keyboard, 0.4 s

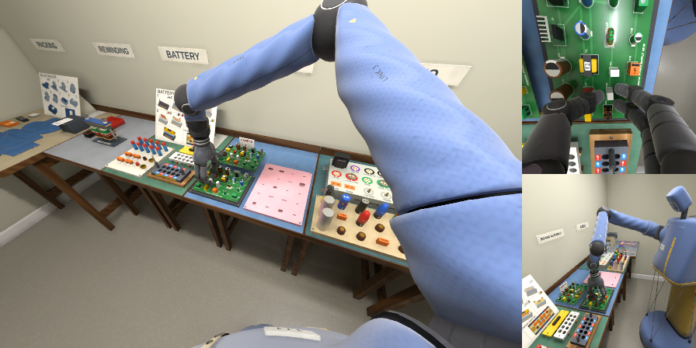R -232 554 566, -2 100 -5, -37 -5 -93, 15, tips 0 -19 177, 15 18 178, -15 18 179. Base. Head -7 43. Camera 1424, 0 69 73, 100 0 0

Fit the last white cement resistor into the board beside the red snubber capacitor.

> d1 r32
